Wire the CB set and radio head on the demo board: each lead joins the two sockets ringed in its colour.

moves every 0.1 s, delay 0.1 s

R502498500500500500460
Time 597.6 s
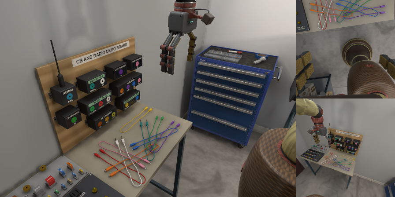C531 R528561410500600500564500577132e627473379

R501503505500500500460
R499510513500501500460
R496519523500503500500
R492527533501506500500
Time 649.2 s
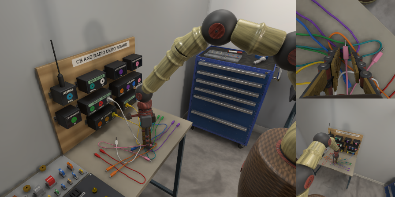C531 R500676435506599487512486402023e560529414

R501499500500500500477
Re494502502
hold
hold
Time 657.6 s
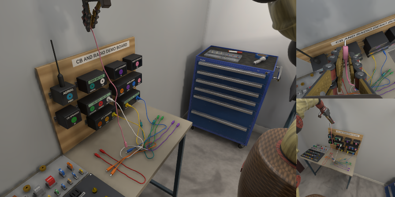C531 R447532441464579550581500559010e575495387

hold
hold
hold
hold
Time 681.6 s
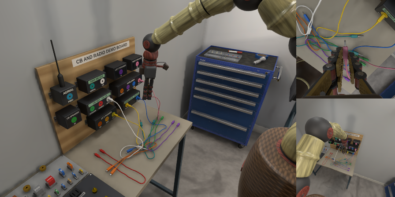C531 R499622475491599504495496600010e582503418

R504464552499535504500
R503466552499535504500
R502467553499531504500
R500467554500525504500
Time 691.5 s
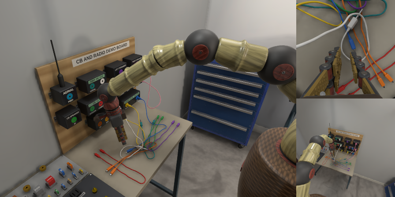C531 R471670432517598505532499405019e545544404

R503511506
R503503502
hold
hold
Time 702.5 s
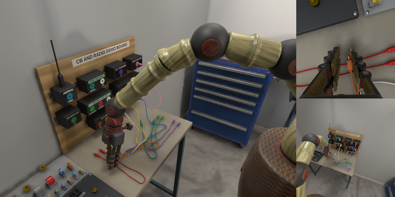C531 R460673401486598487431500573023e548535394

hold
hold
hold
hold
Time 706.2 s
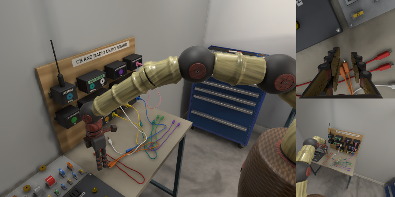C531 R448673400500600501443500582023e539550388

hold
hold
R502498500
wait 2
R502501500
R502504500
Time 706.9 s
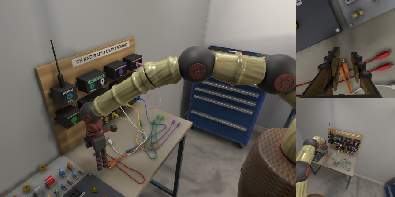C531 R448673400500600501443500582023e539550388

R502508500
R502510500
R502509500
R501506500
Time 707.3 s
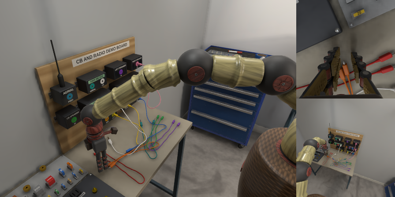C531 R448677400501600501443500582023e538553388

R499501502
R496499505
R492497508
R491498510
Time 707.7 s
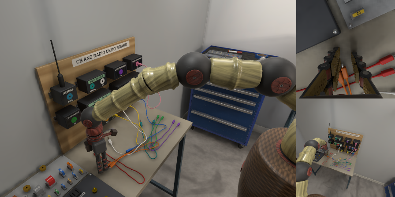C531 R447679401501600501443500582023e537556389

R491498510
R494497507
R498494503
R501488501
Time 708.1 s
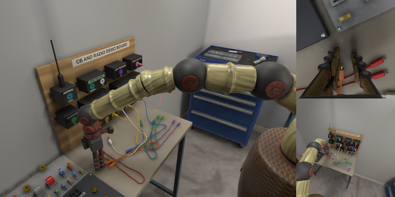C531 R443679405501600501443500582023e536560391

R505484501
R507480503499500501500
R512484507498500502500
R518492510497500504500
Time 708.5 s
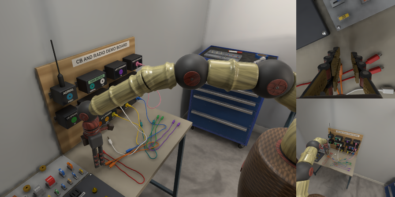C531 R444673406500600500443500582023e538553392

R522499511495499507500
R521500511494500509500
R517500509495500507500
R512500506497500504500
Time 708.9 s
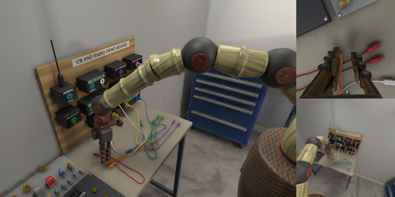C531 R451673409491599494442500582023e543544396

hold
R503499501
hold
hold
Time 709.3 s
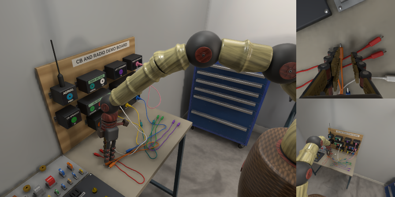C531 R454673411488599491442500582023e545541398

hold
hold
R502497499
hold
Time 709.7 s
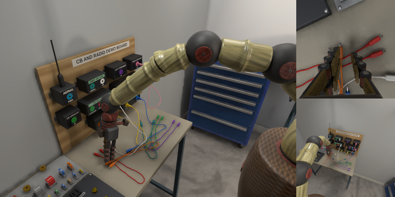C531 R454673411488599491442500582023e546541398

hold
hold
R499498497
R497497494499500501500
R494497491499501501500
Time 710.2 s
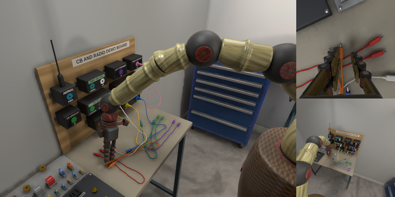C531 R453673410488599491442500582023e545541397

R494497490499501502500
R494501490
R496504493
R499509496
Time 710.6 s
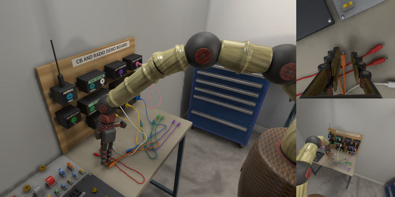C531 R450673406486599490443500582023e544543395

R502510500
R506508503
R510503506
R513500507
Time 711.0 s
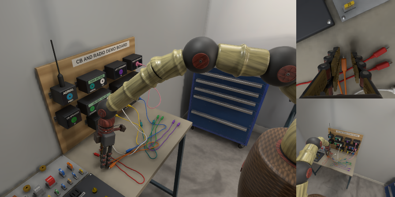C531 R450677406486599490443500582023e543545396

R513498508
R511498507
R510499505
R506499503
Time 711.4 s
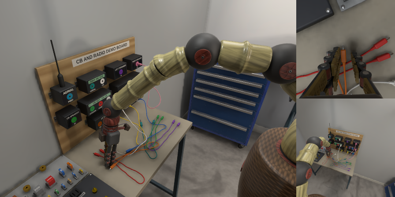C531 R455678409486598490443500582023e545543397

hold
hold
R502499500500500500490
R502499500500500500490
R502499501500500500490
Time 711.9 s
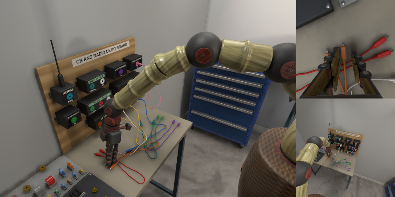C531 R456678410486599490443500582023e546542398

hold
R501498501500500501491
R501498500500500501487
hold
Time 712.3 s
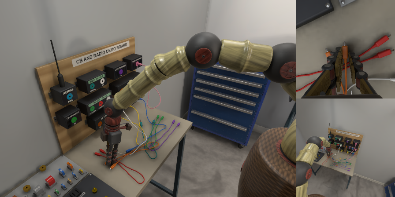C531 R456678410486598490443500582013e546542398

hold
hold
hold
hold
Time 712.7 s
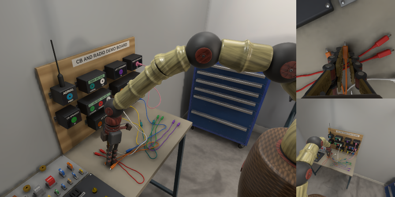C531 R456678410486598490443500582010e546542398

hold
hold
hold
R501489501
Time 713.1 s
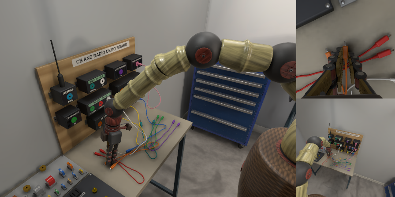C531 R456678410486598490443500582010e546542398

R501479503500501500500
R502465510501505499500
R504458518503511498500
R506456529506524496500
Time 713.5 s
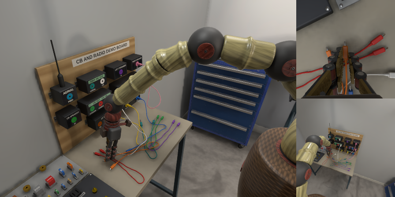C531 R456669413486599492447499585010e549535398

R508461538509536495500
R509469545512544496500
R508475550513545498500
R507484553514545501500
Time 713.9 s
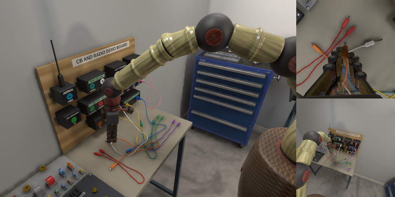C531 R459655428491599510495489599010e552529399

R504491554514542503500
R497501550513534504500
R490508544510525504500
R487510531506514503500
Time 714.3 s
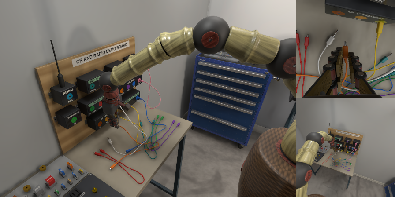C531 R458652449498595530546474585010e548537403

R487507520
R492501509
hold
hold
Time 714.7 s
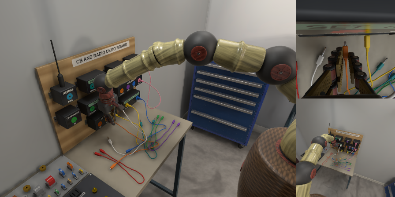C531 R453656457499594533553472580010e545543405

hold
hold
hold
R501499501
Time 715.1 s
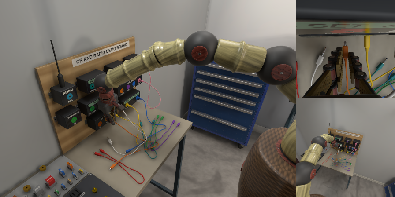C531 R453655456499594533553472580010e545543405

R501499500
R502499500
hold
hold
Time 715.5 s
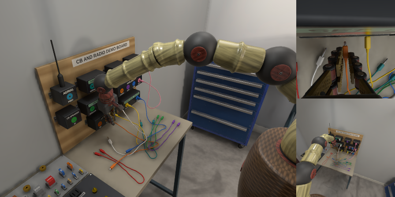C531 R453656457499594533553472580010e545544405

Re492506503
hold
hold
hold
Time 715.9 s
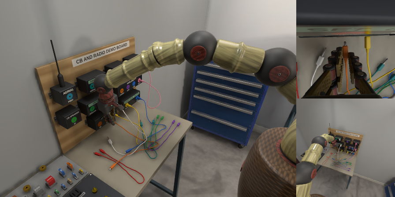C531 R453656457499594533553472580010e545543405

R500497501
R499497502
R497497504
R496498505
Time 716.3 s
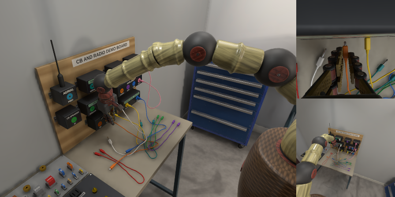C531 R452656457499594533553472580010e544544406

R494498506501501501500
R493497506501500502500
R491496507502499503500
R489495509
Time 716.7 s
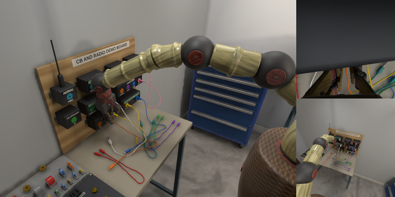C531 R450656459499594533553472580010e543547406

R487495510502499504500
R486494510
R486494511
R484493512503499505500
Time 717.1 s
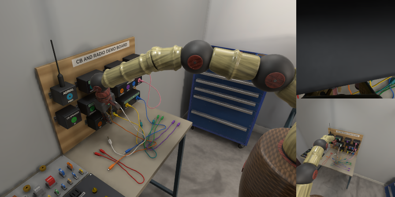C531 R449656459500594533553472580010e542552407

hold
hold
R489494509502499504500
R493495506
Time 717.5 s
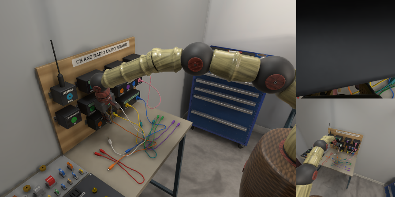C531 R449656459500594533553472580010e542553408

R498497503501500502500
R501497500
R502498500
R502498500500500501500
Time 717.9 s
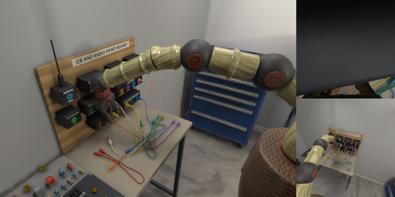C531 R449656459499594533553472580010e543549407

hold
hold
R502498500500500501513
hold
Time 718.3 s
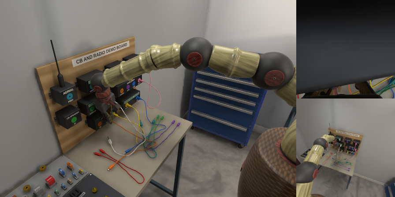C531 R449656459499594533553473580010e543548407

hold
hold
hold
hold
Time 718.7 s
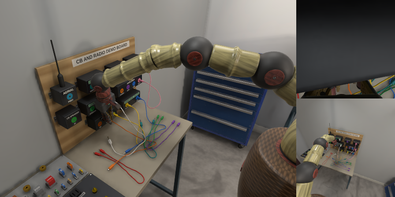C531 R449656459499594533553473580022e543548407

hold
hold
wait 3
R503497500
hold
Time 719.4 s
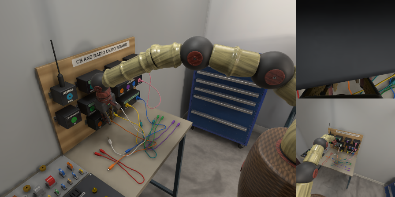C531 R449656459499594533553473580023e543547407

hold
hold
R505492495
R508485488500498499500
R512479476498491498500
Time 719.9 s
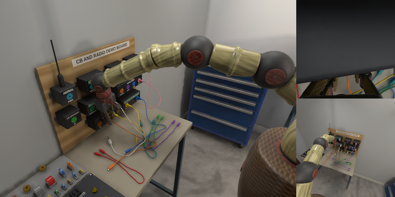C531 R450655459499594533553473580023e544546406

R514481466495483496500
R512485457491473495500
R507492451488464494500
R503499448487459494500
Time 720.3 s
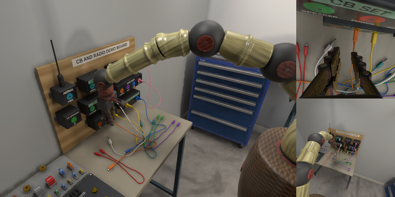C531 R455648443496597524527478594023e549531400

R500504447487457496500
R499510447488456499500
R499514448488456501500
R503522452489456503500
